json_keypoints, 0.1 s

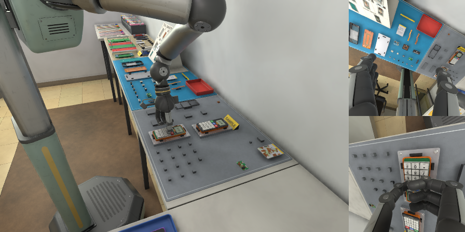R 296 -352 46, -11 -32 -94, 32 88 -34, 0, tips 0 0 145, 23 11 109, 0 11 108, -23 11 108. L 595 51 429, 0 0 -100, 0 -100 0, 126, tips 0 76 145, 23 -74 147, 0 -74 147, -23 -74 147. Base. Camera -113 -866 557, 54 63 -56, 76 -65 0
{"right": {"points": [308.5, -313.1, 159.3, 292.5, -360.4, 49.7, 299.0, -342.8, 43.0], "thumb": [0.0, 0.0, 145.2], "index": [23.0, 10.7, 108.7], "middle": [0.0, 11.3, 108.0], "ring": [-23.0, 11.1, 108.2]}, "left": {"points": [595.6, 51.1, 549.5, 595.4, -21.7, 429.3, 595.3, 124.4, 429.6], "thumb": [0.0, 75.7, 144.9], "index": [23.0, -74.0, 146.6], "middle": [0.0, -74.0, 146.6], "ring": [-23.0, -74.0, 146.6]}, "base": [0.0, 0.0, 0.000]}

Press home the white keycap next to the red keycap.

{"right": {"points": [308.4, -313.0, 146.6, 292.5, -360.4, 37.1, 298.9, -342.7, 30.3], "thumb": [0.0, 0.2, 145.5], "index": [23.0, 10.8, 108.6], "middle": [0.0, 11.9, 108.6], "ring": [-23.0, 11.2, 108.1]}, "left": {"points": [594.8, 52.1, 549.6, 594.7, -20.9, 429.6, 594.6, 125.2, 429.7]}, "base": [-0.1, 0.1, 0.000]}
